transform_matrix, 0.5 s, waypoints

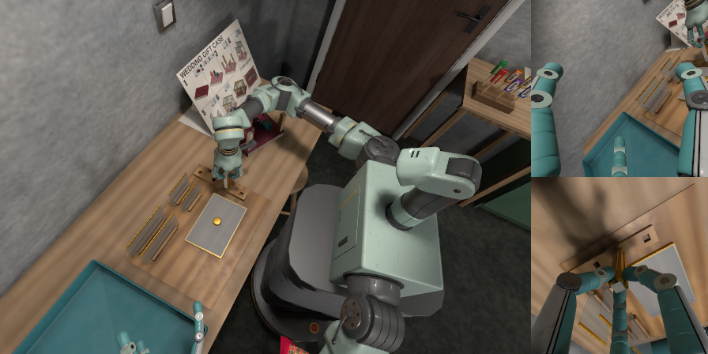R 470 -140 123, 0 0 -100, -30 95 0, 15, tips 0 -16 146, 12 7 146, -16 9 147. L 458 338 321, 68 -73 -7, -73 -68 -10, 142, tips 0 82 147, 71 -41 147, -71 -41 147. Camera 332 302 928, 1 -50 -86, -96 -24 13
right matrix: -0.954 -0.299 0.004 0.470 -0.299 0.954 -0.004 -0.140 -0.002 -0.004 -1.000 0.123; gripper: 0.015; thumb: 0.000 -0.016 0.146; index: 0.012 0.007 0.146; middle: -0.016 0.009 0.147
left matrix: -0.026 -0.731 0.682 0.458 -0.120 -0.675 -0.728 0.338 0.992 -0.101 -0.070 0.321; gripper: 0.142; thumb: 0.000 0.082 0.147; index: 0.071 -0.041 0.147; middle: -0.071 -0.041 0.147

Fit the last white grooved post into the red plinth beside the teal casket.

right matrix: -0.964 -0.265 0.003 0.466 -0.265 0.964 -0.005 -0.147 -0.002 -0.005 -1.000 0.161; gripper: 0.000; thumb: 0.000 -0.008 0.143; index: 0.005 0.002 0.142; middle: -0.007 0.003 0.142
left matrix: -0.026 -0.730 0.683 0.458 -0.121 -0.676 -0.727 0.338 0.992 -0.101 -0.071 0.321
